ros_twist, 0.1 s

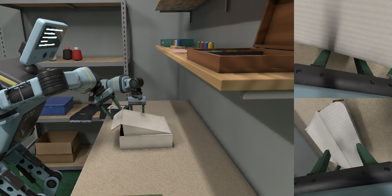R 565 -23 175, 54 0 -84, -82 20 -53, 69. L 688 132 87, 1 -8 -100, -100 -2 0, 60. Base. Camera 736 -1146 561, 1 96 -27, 100 -1 -1

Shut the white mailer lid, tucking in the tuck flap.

right_twist: {linear: {x: 0.023, y: 0.014, z: 0.000}, angular: {x: -0.16, y: -0.01, z: 0.48}}
right_gripper: {position: 0.075}
left_twist: {linear: {x: 0.000, y: 0.000, z: 0.000}, angular: {x: 0.00, y: 0.00, z: 0.00}}
left_gripper: {position: 0.060}
cmd_vel: {linear: {x: 0.000, y: 0.000}, angular: {z: 0.00}}
